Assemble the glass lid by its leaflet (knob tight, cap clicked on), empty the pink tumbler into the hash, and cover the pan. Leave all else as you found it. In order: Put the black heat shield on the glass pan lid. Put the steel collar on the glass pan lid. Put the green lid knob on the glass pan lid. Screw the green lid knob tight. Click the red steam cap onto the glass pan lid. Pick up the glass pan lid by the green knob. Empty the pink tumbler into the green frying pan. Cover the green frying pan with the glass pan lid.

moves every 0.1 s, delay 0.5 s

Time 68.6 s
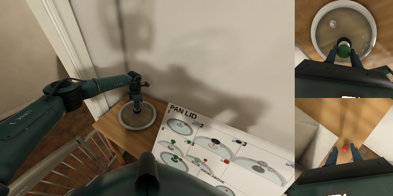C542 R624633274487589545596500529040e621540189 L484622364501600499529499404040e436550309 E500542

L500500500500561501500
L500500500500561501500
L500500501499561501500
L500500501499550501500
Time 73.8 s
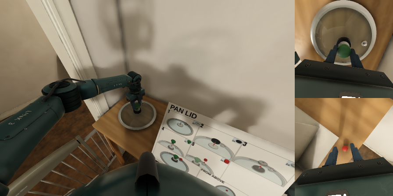C542 R624633274487588545596500529040e621540189 L484622365501600501576499565040e435550309 E500542

L500500500500556503500
L500500500501556502500
L500500500501556502500
L500500500501557502500
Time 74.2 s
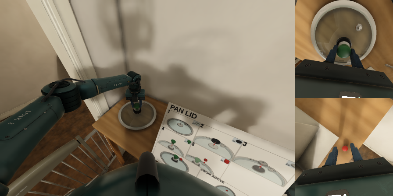C542 R624633274487589545596500529040e621540189 L484622365502600500597498478040e435550309 E500542

L501500500501557501500
L501500500501557501500
L501500500501556501500
L500500500501556500500
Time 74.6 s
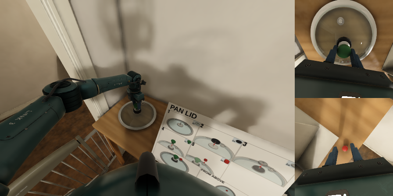C542 R624633274487589545596500529040e621540189 L484622364501600499551498414040e436550309 E500542

L500500500500557500500
L500500500500557500500
L500500500500556500500
L500500499500556500500
